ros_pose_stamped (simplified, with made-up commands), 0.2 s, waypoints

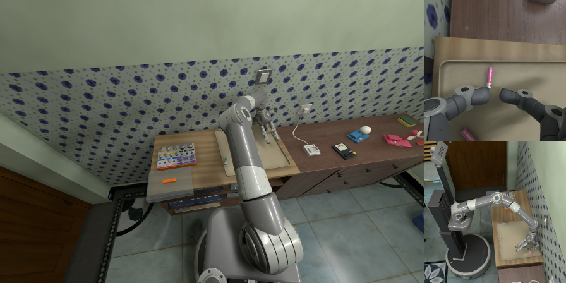R 747 -176 904, -4 -43 -90, -98 -18 13, 12, tips 0 -19 158, 30 125 157, 0 16 160, -30 122 159. Base. Camera 17 161 1651, 62 4 -78, 7 -100 0
pose: {position: {x: 0.7471, y: -0.1764, z: 0.9036}, orientation: {x: 0.758, y: -0.614, z: 0.121, w: 0.184}}
gripper: {position: 0.0123}
thumb: {thumb_x: 0.0000, thumb_y: -0.0193, thumb_z: 0.1577}
index: {index_x: 0.0303, index_y: 0.1247, index_z: 0.1570}
middle: {middle_x: 0.0000, middle_y: 0.0163, middle_z: 0.1603}
ring: {ring_x: -0.0303, ring_y: 0.1220, ring_z: 0.1594}
base: {forward: 0.0000, left: 0.0000, turn_left: 0.000}

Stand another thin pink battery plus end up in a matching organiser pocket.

pose: {position: {x: 0.7519, y: -0.1861, z: 0.8935}, orientation: {x: 0.753, y: -0.619, z: 0.125, w: 0.185}}
gripper: {position: 0.0121}
thumb: {thumb_x: 0.0000, thumb_y: -0.0198, thumb_z: 0.1577}
index: {index_x: 0.0303, index_y: 0.1248, index_z: 0.1572}
middle: {middle_x: 0.0000, middle_y: 0.0162, middle_z: 0.1603}
ring: {ring_x: -0.0303, ring_y: 0.1259, ring_z: 0.1555}
base: {forward: 0.0001, left: 0.0000, turn_left: 0.000}
